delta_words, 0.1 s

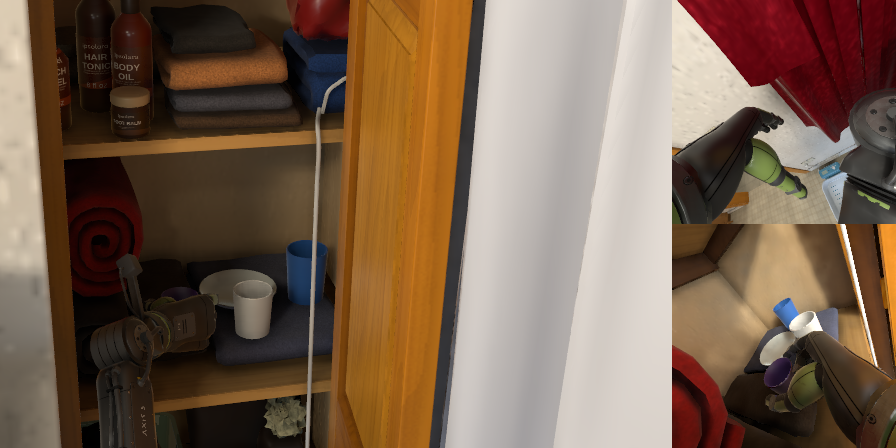R -195 833 1455, -26 33 91, 96 0 28, 43, tips 15 6 125, 15 84 125, 6 43 75, -10 40 66, -21 39 59. L -775 641 665, 0 100 0, 28 0 -96, 96, tips 15 12 123, 21 -106 124, 4 -106 125, -13 -107 122, -28 -104 102. Camera 923, 2 43 90, 100 -4 0

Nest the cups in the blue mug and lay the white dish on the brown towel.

R right 0 close 5t500503500i500495500m500500500r500501500l500500500 L right 0
